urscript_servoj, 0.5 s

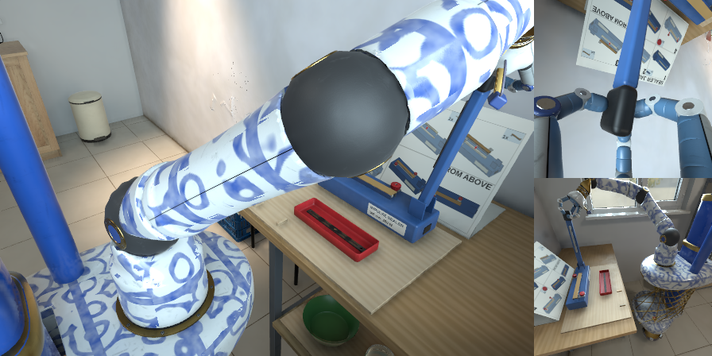R joints 76 53 93 78 -32 53 -91, 648 -150 1165, 68 37 -63, -18 92 35, 24, tips 0 -27 132, 13 9 131, -13 9 131. Torso joints 479. Base. Camera -44 -425 1355, 50 68 -54, 80 -60 -1
servoj([1.3221, 0.9186, 1.6268, 1.3533, -0.5559, 0.9288, -1.5950])
rq_move(213)
set_thumb([0.000, -0.027, 0.132])
set_index([0.013, 0.009, 0.131])
set_middle([-0.013, 0.009, 0.131])
set_torso([0.479])
set_base([0.000, 0.000, 0.0000])

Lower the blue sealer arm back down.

servoj([1.3085, 0.8125, 1.6034, 1.4394, -0.5955, 0.8642, -1.5317])
rq_move(245)
set_thumb([0.000, -0.022, 0.130])
set_index([0.007, 0.004, 0.128])
set_middle([-0.007, 0.004, 0.128])
set_base([0.000, 0.000, -0.0003])
